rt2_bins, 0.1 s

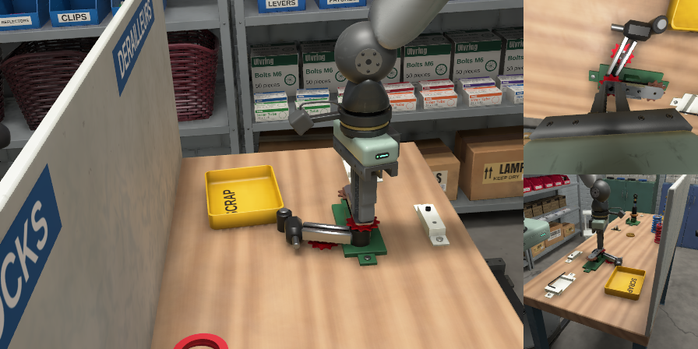R 520 38 62, 0 0 -100, 23 -97 0, 13. Camera 662 826 529, 0 -89 -46, -100 4 -6

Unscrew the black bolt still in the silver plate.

0 128 128 128 128 128 128 254
